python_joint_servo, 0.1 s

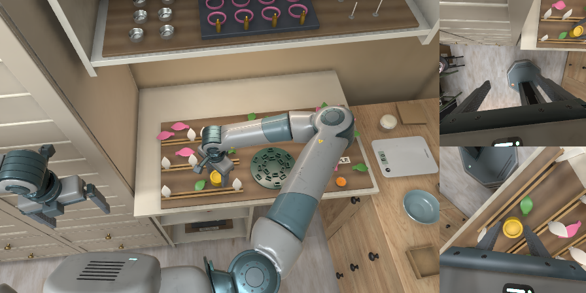R joints 97 51 -113 126 -97 73 -45, 481 -254 40, 0 0 -100, 87 49 0, 65. L joints 117 37 -77 137 -54 93 -77, 343 140 322, 0 0 -100, 0 -100 0, 128. Torso joints 719. Base. Camera -17 -174 1120, 50 -10 -86, -26 -97 -4
right.servo_j([1.699, 0.898, -1.968, 2.199, -1.685, 1.279, -0.777])
right.gripper.move(0.065)
left.servo_j([2.042, 0.648, -1.351, 2.385, -0.948, 1.625, -1.343])
left.gripper.move(0.128)
torso.move(0.719)
base.move(0.000, 0.000, 0.000)

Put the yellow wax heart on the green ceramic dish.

right.servo_j([1.698, 0.896, -1.968, 2.197, -1.684, 1.279, -0.777])
right.gripper.move(0.062)
